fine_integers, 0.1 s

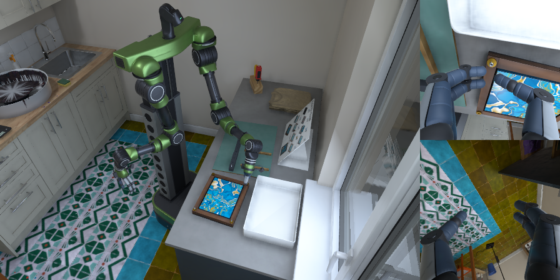R 44 -496 76, 32 -13 -94, 95 0 32, 84, tips 0 -51 146, 12 50 147, -12 50 147. L 563 -36 73, -11 4 -99, 37 -93 -8, 13, tips 0 16 130, 12 -14 131, -12 -14 130. Base. Camera 1133 -1055 1443, -47 57 -67, 79 61 -3
4396,-49623,7590,20074,19746,1993,8389,0,-5086,14566,1152,5018,14702,-1152,5008,14705,56281,-3571,7293,-30232,-5868,1577,1279,0,1569,12956,1152,-1412,13069,-1151,-1427,13042,0,0,0

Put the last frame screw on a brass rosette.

4350,-49609,7598,20073,19742,2004,8421,0,-5052,14583,1152,5052,14701,-1152,4985,14678,51540,-1637,7425,-30395,-5903,1080,1387,0,1552,12948,1152,-1479,13067,-1152,-1405,13033,0,0,1
